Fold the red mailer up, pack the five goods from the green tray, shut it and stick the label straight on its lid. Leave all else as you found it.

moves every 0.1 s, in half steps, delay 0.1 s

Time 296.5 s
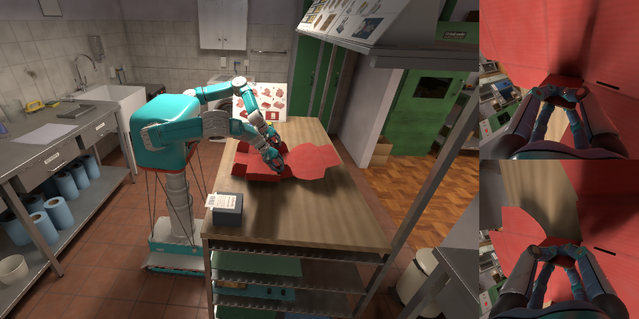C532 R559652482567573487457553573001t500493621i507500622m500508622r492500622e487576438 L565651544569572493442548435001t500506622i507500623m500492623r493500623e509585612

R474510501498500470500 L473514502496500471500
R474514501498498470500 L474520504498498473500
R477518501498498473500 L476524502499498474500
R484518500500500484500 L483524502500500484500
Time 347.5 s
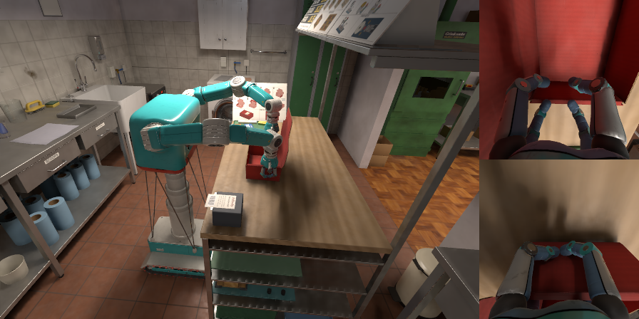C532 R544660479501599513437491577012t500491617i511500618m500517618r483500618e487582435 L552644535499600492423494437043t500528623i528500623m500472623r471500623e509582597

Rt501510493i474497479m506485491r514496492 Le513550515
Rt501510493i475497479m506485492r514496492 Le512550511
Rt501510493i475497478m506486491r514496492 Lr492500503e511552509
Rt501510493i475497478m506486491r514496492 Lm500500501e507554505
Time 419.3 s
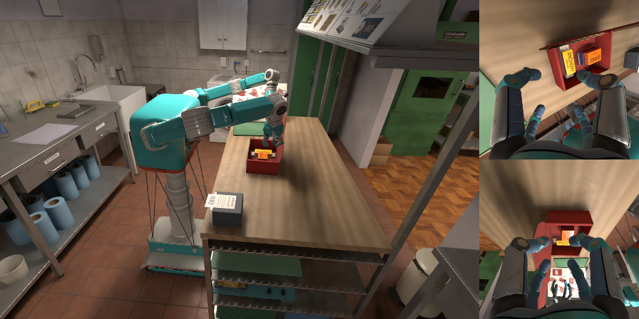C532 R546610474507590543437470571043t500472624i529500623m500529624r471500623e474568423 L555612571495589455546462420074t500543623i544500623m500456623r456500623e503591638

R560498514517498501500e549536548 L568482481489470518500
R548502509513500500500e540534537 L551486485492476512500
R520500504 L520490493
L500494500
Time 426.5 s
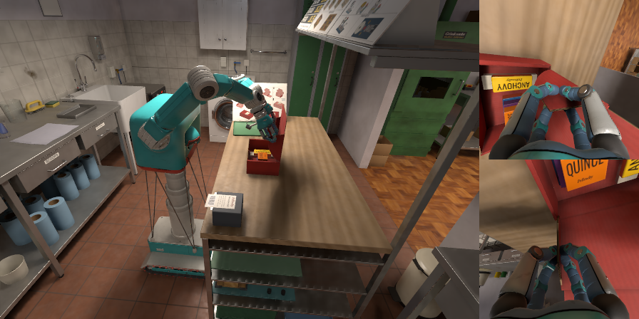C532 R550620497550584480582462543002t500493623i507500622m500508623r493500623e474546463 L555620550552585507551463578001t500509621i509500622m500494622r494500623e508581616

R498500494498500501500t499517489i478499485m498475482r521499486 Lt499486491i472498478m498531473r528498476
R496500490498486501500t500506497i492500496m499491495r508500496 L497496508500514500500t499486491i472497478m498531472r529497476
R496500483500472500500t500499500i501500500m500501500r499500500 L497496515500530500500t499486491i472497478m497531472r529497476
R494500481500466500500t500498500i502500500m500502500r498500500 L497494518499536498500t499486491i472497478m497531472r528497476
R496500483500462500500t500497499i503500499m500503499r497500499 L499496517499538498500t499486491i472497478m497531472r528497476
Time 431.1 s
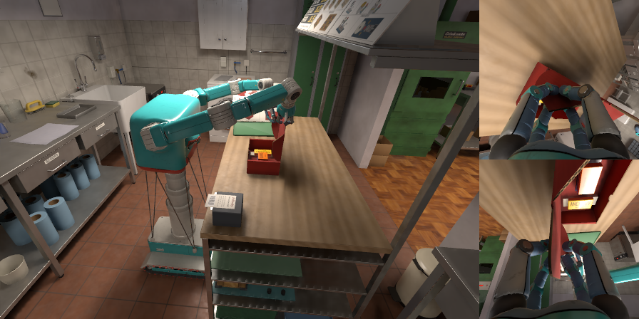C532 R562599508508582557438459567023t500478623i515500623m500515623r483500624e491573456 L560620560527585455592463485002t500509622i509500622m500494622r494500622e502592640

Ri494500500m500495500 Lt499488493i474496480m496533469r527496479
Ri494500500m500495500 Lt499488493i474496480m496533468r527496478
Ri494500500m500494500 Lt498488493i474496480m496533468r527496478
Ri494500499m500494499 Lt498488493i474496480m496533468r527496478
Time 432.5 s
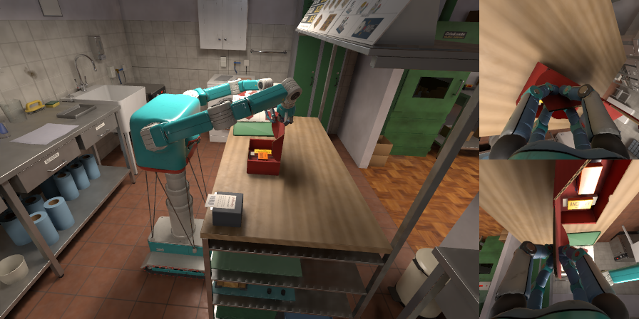C532 R562599508507582557438459567004t500488619i505500623m500506622r490500620e491573456 L560620560527585455591462485002t500509622i509500622m500494622r494500622e502592640

R497496500500500497500 Lt498489494i474495481m496533468r527496479
R492496499498500483500 Lt498489493i474495480m496533467r527495478
R486496499496500471500 Lt498489493i474495480m496533467r527495478
R482498500497500466500t500506497i476500482m500478484r518501489 Lt498489493i474495480m496533467r527495478
R483498502496500464500t500508495i474500479m500475481r520501486 Lt498490494i474495480m496533467r527495479
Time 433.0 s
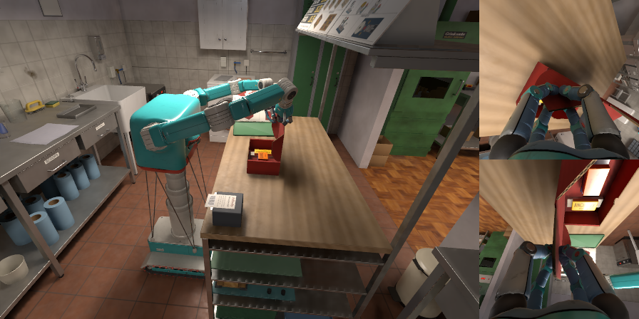C532 R560599508519581555433470567004t500488619i505500623m500506622r489500621e487571444 L560620560527585455591462485002t500509622i509500622m500494622r494500622e502592640

R483500502494500463500t500510494i471500476m500473478r523501483 Lt498490494i474495480m496533467r527495479
R483502502494500463500t500511493i470500474m500472476r525501481 Lt498490494i474495480m496533467r527495479
R484502500496500464500r525501481 Lt498490494i474495480m496533467r527495479
R484504500497500463500t500510494r524501482 Lt498490494i474495480m496533467r527495479
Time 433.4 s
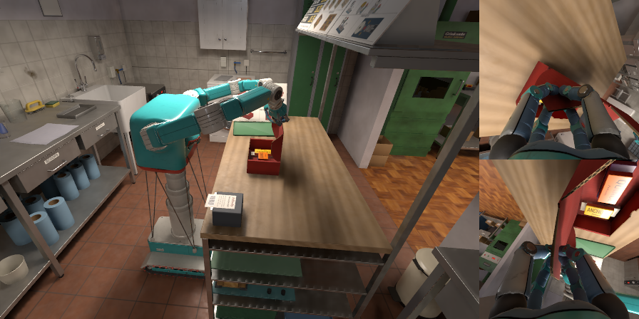C532 R558600508541575552427492568003t500489619i505500623m500505622r489500621e480568433 L560620560527585455591462485002t500509622i509500622m500494622r494500623e502592640

R486506499496500461500r524501482 Lt498490495i474495481m496533467r527495479
R486506499494500463500r524501482 Lt498490495i474495481m496534467r527495479
R489508499494502463500r524501482e474476485 Lt498490494i474495481m496534467r527495479
R489508499494502463500m500473477r524501482e477474491 Lt498490494i474495481m496534467r526495479
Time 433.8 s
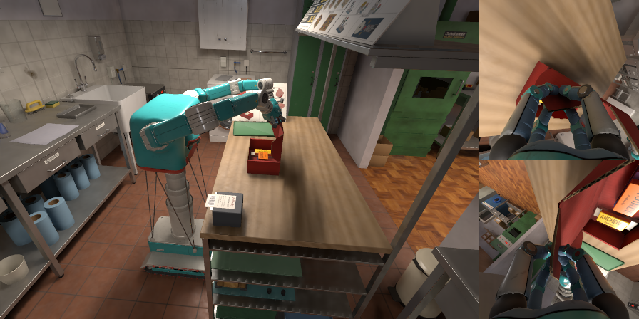C532 R556601508557564551428511568003t500489619i505500623m500505622r489500621e476565428 L560620560528585455591462485002t500509622i509500622m500494622r494500623e502592640

R489510499494500466500r524501482e484486490 Lt498490494i474495481m496534467r526495479
R490510498494500466500r524502482 Lt498490494i474495481m496534467r526495479
R492512499494500463500r524502482 Lt498490494i474495481m496534467r526495479
R493512498494500463500r524502481 Lt498490494i474495480m496534466r526495479
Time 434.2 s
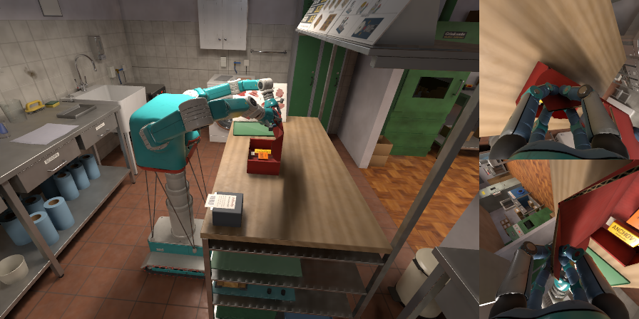C532 R553603509572549549433532567003t500489619i505500623m500505622r489500621e472563426 L560620560528585455591462485002t500509622i509500622m500494622r494500623e502592640

R495512497494502463500r525502481 Lt498490494i474495480m496534466r526495479
R497512497494502463500r524502481 Lt498490494i474495480m496534466r526495479
R497512497496502461500r524502481 Lt498490494i474495480m496534466r526495479
R497512497496502461500t499509494r525502481 Lt498490494i474495480m496534466r526495479
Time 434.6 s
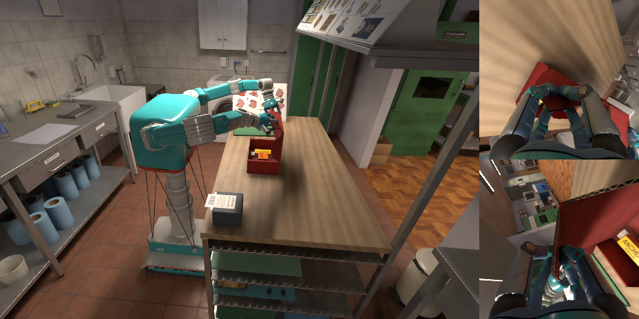C532 R552605509583529548444551565003t500489619i505500623m500505622r489500621e475574421 L560620560528585455591462485002t500509622i509500622m500494622r494500623e502592640

R500512497494502463500r525502481 Lt498490494i475495480m496534466r526495479
R502512496494502463500r525502481 Lt498490494i475495480m496534466r526495479
R502512496494502463500t499509495r525503481 Lt498490494i475495480m496533466r526495479
R502512496496502461500t499509495r525503481 Lt498490494i475495480m496533466r526495479
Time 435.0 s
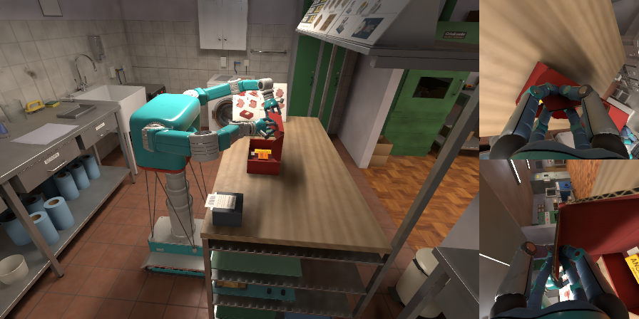C532 R552608509588507547460567563003t500489619i505500623m500505622r489500621e479588418 L560620560527585455591462485002t500509622i509500622m500494622r494500622e502592640

R503512495496504461500r525503481e511558501 Lt498490495i475495481m496533467r526495480e500500500
R505512496494504463500t499509495r525503481 Lt498490494i475494481m496533467r526495479
R506510495494502463500t499509495r525503481 Lt498490494i475494481m496533467r526495479
R508510493496502461500t499508495r525503481 Lt498490494i475494481m496533467r526495479
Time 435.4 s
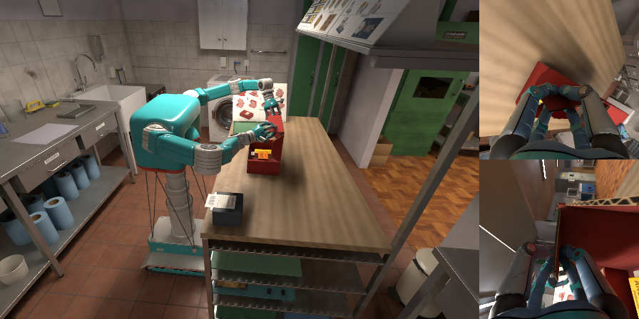C532 R552611509587485547480577561002t500489619i505500623m500505622r489500621e481600418 L560620560527585455591462485002t500509622i509500622m500494622r494500622e502592640

R508510493496504461500t499508495r525503481 Lt498490494i475494481m496533467r526494479
R506508495496504464500t499508495r525503481 Lt498490495i475494481m496533467r526494480
R506504495496504477500t499508495r525504481 Lt498490495i475494481m496533467r526494480
R503498495t499508495r525504481 Lt498491495i475494481m496533467r526494480
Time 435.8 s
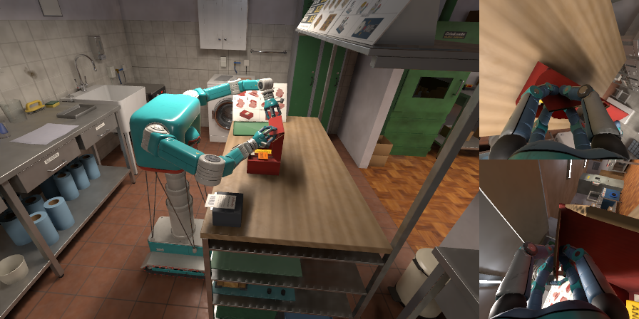C532 R552613509580464549501581558002t500489619i505500623m500505622r489500621e482612420 L560620560527585455591462485002t500509622i509500622m500494622r494500622e502592640

Rt499508495r525504481 Lt498490494i475494481m496533467r526494480
Rt499508495r525504480 Lt498490494i475494481m496533467r526494480
R502494496500502500500t499506496i476500482m500478484r520502486 Lt498493496i480495487m496528477r521496486
R500488494503502513500t500502499i491500495m500492495r507501496 Lt499498499i493498496m498511494r507498496
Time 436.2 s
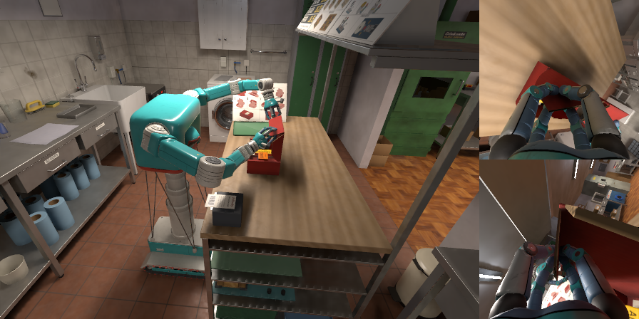C532 R552614509579462549503582558002t500489619i505500623m500505622r489500621e482613420 L560620560527585455591462485002t500509622i509500622m500494622r494500622e502592640

R498482494505504527500t500499500i501500500m500501500r499500500e498462494 Lt500501500i501500500m500499500r499500500
R496482495503504534500t500498500i502500500m500502500r498500500e498446494 Lt500502500i502500500m500498500r498500500
R497482497502502536500t500497500i503500500m500502500r497500500 Lt500503500i503500500m500497500r497500500
R499484498504500536500t500496500i504500499m500503499r497500499 Lt500504499i504500499m500497499r497500499
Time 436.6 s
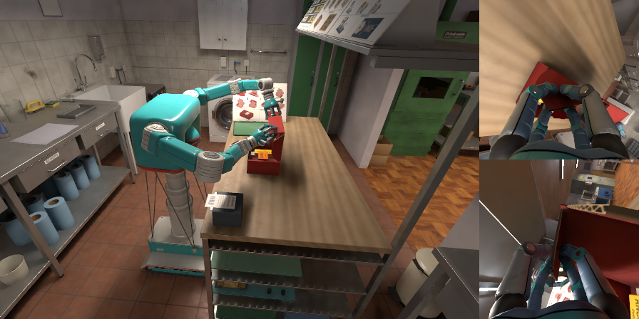C532 R552611509585475547490579560007t500487620i507500624m500508623r486500622e482606419 L560620561527585455591462485006t500511622i511500623m500492623r492500623e502592640

R497482500504500536500t500484502i519500499m500518500r487500500 Lt500513500i513500500m500484499r484500499
R496484501503500537500t500475503i523500500m500522501r479500501 Lt500520500i521500500m500476499r477500499
R497482503503500537500t500482503i520500500m500520501r478500501 L497496503500502500500t500516501i517500501m500480501r480500501
R498482501504500536500t500494501r482500500 L489486512500514500500
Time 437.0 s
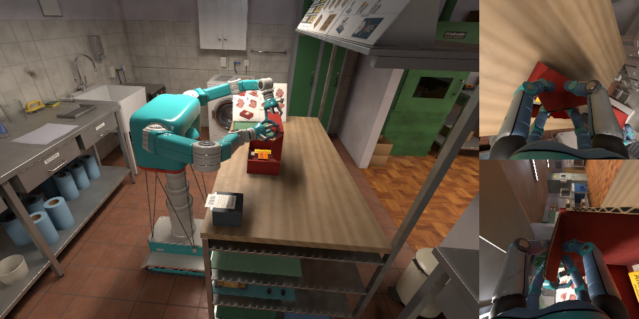C532 R552609509588501547466570563042t500468622i524500623m500524623r472500622e479591418 L560620561527585455591462485037t500527623i525500623m500476622r477500622e502592640

R500482500504500536500t500503501r493500501 L481474524500528500500
R500480500504500536500t500504500r504500501 L478470530500534500500
R500480500504500536500r507500501 L481472533500534500500
R503482500504500536500r507500500 L495474534500534500500
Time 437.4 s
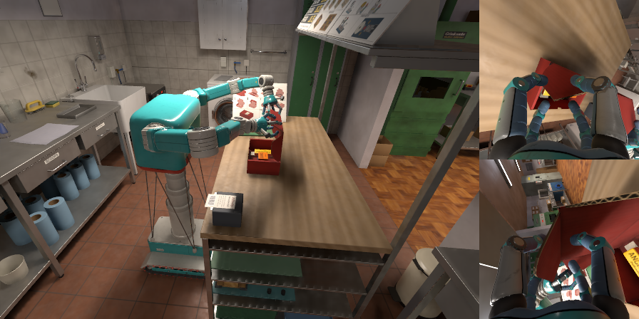C532 R552606509586520547451558565050t500468623i531500623m500531623r461500623e477581419 L557616565519585451587462469050t500532623i531500623m500469623r469500623e501592643

R500482497503500537500 L512478535500534500500
R480478480500498537500 L526484530501532502500
R460474460499496535500e435412498 L534490521500532500500
R455476451499494533500e433426492 L532500504500532500500
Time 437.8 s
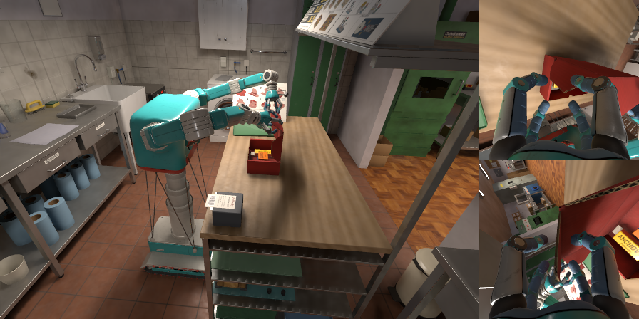C532 R551603507577542548437541566050t500468623i532500623m500532623r468500623e471567422 L559612572506585447577463448050t500532623i532500623m500468623r468500623e502592641

R461476455499496530500e450470479 L529508494502528499500
R471486451499496530500e473516465 L528516484502528499500
R479496442498494534500 L527518474500530500500
R486504441499492533500 L522516470500530500500
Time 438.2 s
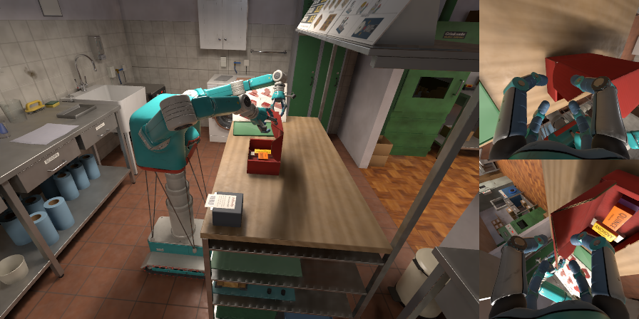C532 R543599496564558550427525564050t500468623i532500623m500532623r468500623e460559417 L566614571493585447563463432050t500532623i532500623m500468623r468500623e507592629

R494508453501492526500 L514512477502524499500
R500510463500494521500 L515510484502518499500
R504508468499496520500 L514508485500516500500
R507514457498496523500 L504506489500512500500
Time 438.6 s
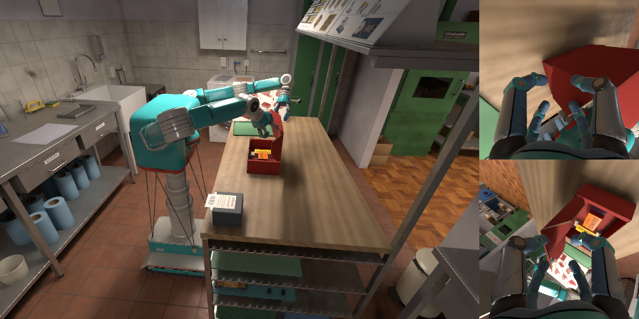C532 R541602485548570553420509560050t500468623i532500623m500532623r468500623e459566412 L570617566483585450549463421050t500532623i532500623m500468623r468500623e511590610

R513522444496496530500e520516504
R526528454498494534500e538516520 Le500500503
R542534469499492535500
R552540490499494535500 L500498500
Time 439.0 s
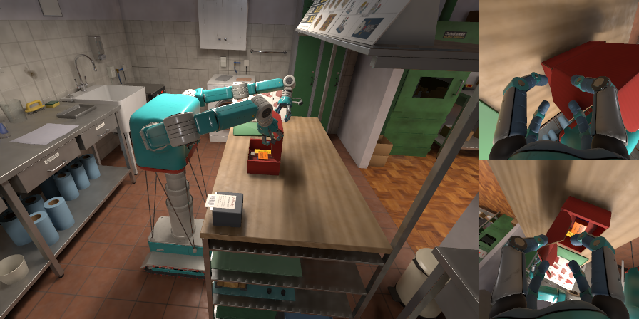C532 R544607475530579553418493557050t500468623i532500623m500532623r468500623e465569413 L570618565481585450544462419050t500532623i532500623m500468623r468500623e510588599

R557536511498494534500
R550528521498494528500
R537520518500496521500
R530514514499498517500
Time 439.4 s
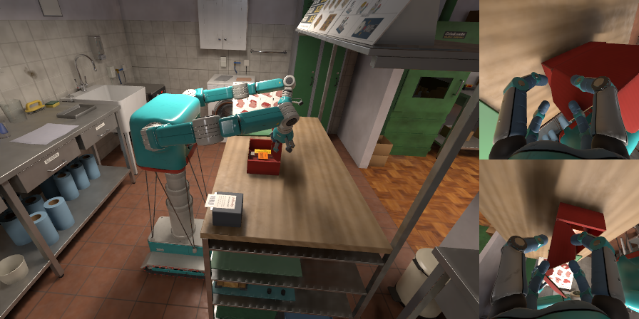C532 R556615475505584553420472552050t500468623i532500623m500532623r468500623e483577429 L571618565481585450545462419050t500532623i532500623m500468623r468500623e510588599

R529514512497498515500
R518510511499500511500
hold
hold
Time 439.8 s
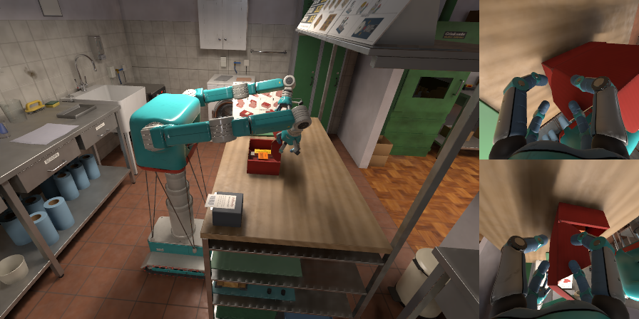C532 R561619479494585553423462551050t500468623i532500623m500532623r468500623e492583447 L571619565481585450545462419050t500532623i532500623m500468623r468500623e510588599

hold
R497496508499498498500 L493500495499498498500
R493498517499496498500 L481498490500496497500
R490496522500496497500 L471496494500496497500
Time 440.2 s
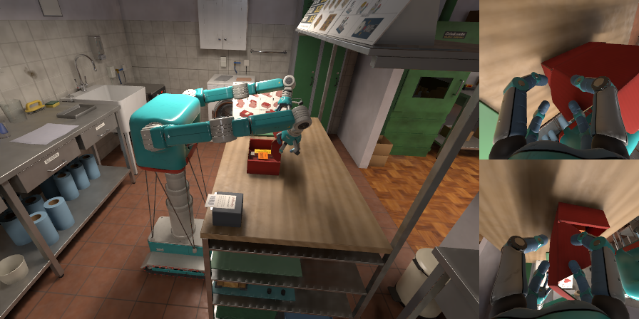C532 R561619479494585553423462551050t500468623i532500623m500532623r468500623e492583447 L570619564481585450545462419050t500532623i532500623m500468623r468500623e511589604

R487496522500496497500 L470494489499496498500
R487498519 L474496483499498498500
R487498522 L480498483
R486496523499500496500e489500475 L481498482499500496500
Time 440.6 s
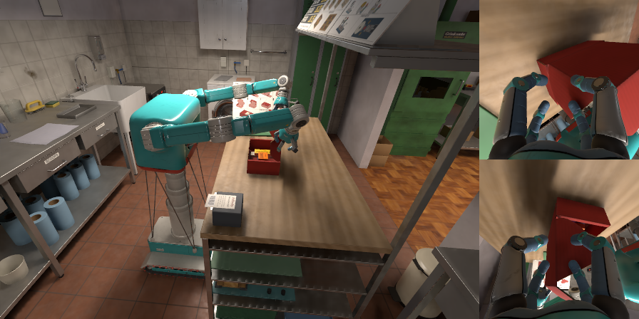C532 R559619483494585552421464549050t500468623i532500623m500532623r468500623e491582444 L565618561484585450546462420050t500532623i532500623m500468623r469500623e510593618

R483496523499500493500e485502468 L480498480499500493500r499500500
R483498514499500490500 L480500486499500490500r498500500
R484498509500500487500m500502500 L482500494500500487500
R483500504498502486500 L483500499498500486500r496500501
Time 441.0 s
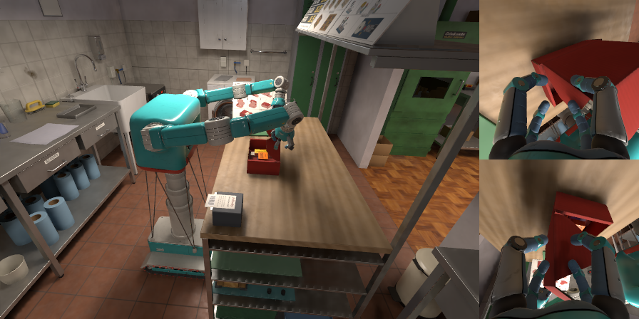C532 R556619487498586552419468549048t500468623i532500623m500530623r468500623e489581438 L561619558488586450544459420050t500532623i532500623m500468623r471500623e509595623

R483500504498500486500m500503500 L483500499498500486500
R483500504500500487500m500504501 L483500499498500486500r495500501
R483500504500500487500 L483500499498500486500
R481502503498500486500 L482500500500500487500r494500501
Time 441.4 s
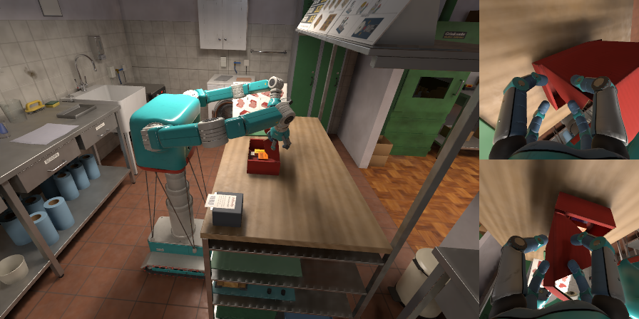C532 R553620488508586551416478550047t500468623i532500623m500529622r468500623e483579429 L558619558499586448539453421050t500532623i532500623m500468623r470500622e507596632

R483502502500500484500m500505501 L482502500498500486500
R483502502500502484500 L482502500498500486500
R483504502498500486500m500505501 L483504502498500486500t500499500r495500501
R483504502498500486500 L482504500498500486500
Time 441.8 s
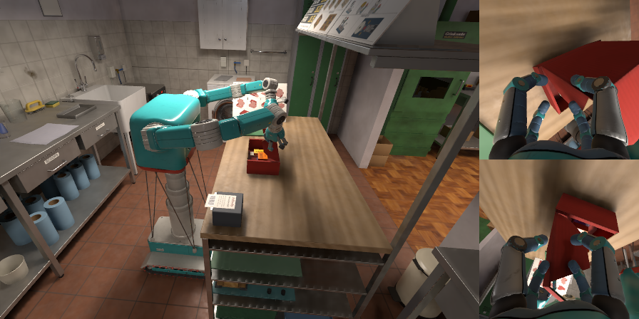C532 R550621489517585550414487550049t500468623i532500623m500531623r468500623e480578424 L555620558507585448534449421051t500532623i532500623m500468623r468500623e505597637

R483504502498500486500e481490482 L482504500498500486500
R483504502498500486500m500504501e479488481 L482504500500500484500r497500501
R483504502500500484500 L483504502500500484500
R484504503500500484500m500503501 L484506500498500486500
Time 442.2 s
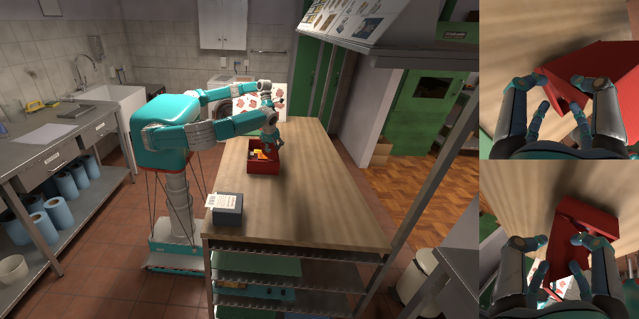C532 R547622489526583549413498550050t500468623i532500623m500532623r468500623e475577419 L552622558517583447528444422050t500532623i532500623m500468623r467500623e502598643

R484506503498502486500 L484506500498500486500
R484506503497502484500 L484506500498500486500r498500501
R484506500497500484500m500502501 L483508502498500486500
R484506500498500486500 L483508502500500484500t500498500
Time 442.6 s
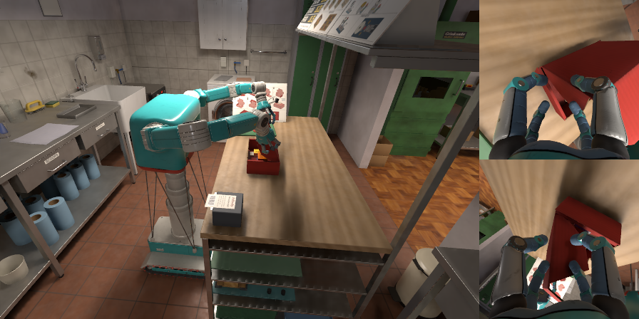C532 R544624490536580548414509550051t500468623i532500623m500533623r468500623e471576415 L549623558526580446522440423051t500532623i532500623m500468623r467500623e499600647

R486508502500500484500 L484508500500500484500r498500501
R487508500500500484500m500501501 L486510502498500486500
R487508500498500486500 L486510502498500486500
R486508502498500486500m500499500 L486510502500500484500r499500500
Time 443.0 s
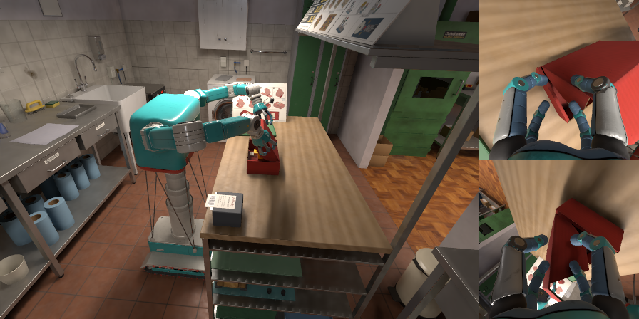C532 R541626490545576548415519550052t500468623i532500623m500534624r468500623e468575413 L546625559535576445515437423051t500532623i532500623m500468623r467500624e496601652

R486508502500500484500e486490493 L487510500500500484500
R487510500500502484500e488490495 L487510500498500486500
R489510499498502486500e492500494 L487510503498500486500
R489510499498500486500m500500499 L489512502500500484500t500497499
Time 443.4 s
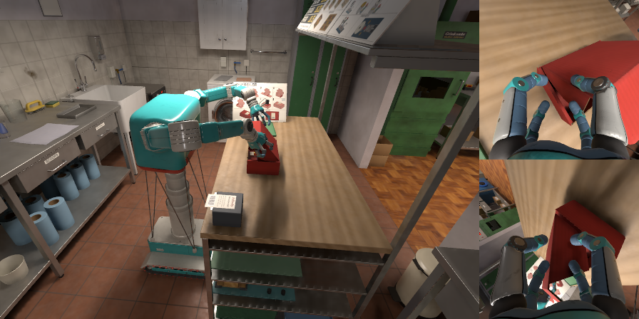C532 R539628490553570547418529550050t500468623i532500623m500532624r468500623e465574411 L544628559544570444507435424051t500533624i532500623m500468623r468500623e494602655

R487510500497500484500 L489512502500500484500r499500500
R487512500497500484500 L489512502498500486500
R490510501500500484500 L489512502498500486500t500496499
R492510499498500486500 L489510502500500484500
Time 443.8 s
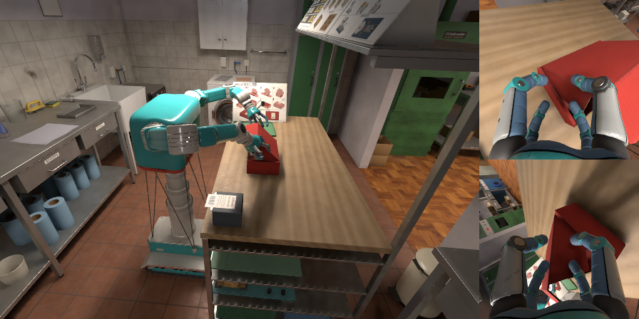C532 R536632490562564546423540549050t500468623i532500623m500532623r468500623e464577408 L541631560552563443499434425051t500533623i532500623m500468623r468500623e491606659

R490510498498500486500 L490510501501500486500
R492510499500500487500 L491512502500500487500t500495499r499500500
R492510499500500487500 L491512502498500486500
R492510499498500486500 L491512502498500486500
